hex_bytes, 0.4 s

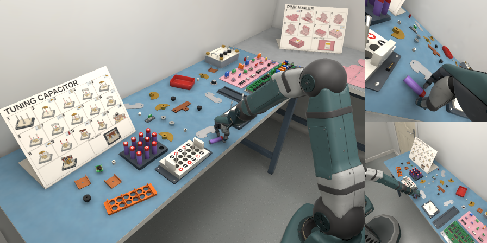R 187 780 928, 6 100 3, -47 0 88, 16, tips 15 25 125, 16 68 125, 7 44 71. Base. Camera 797, 2 60 80, 100 -3 0

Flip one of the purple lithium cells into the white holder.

8968037EE7FC7FB7B8D608008008007F47FA8098007FE823800800800
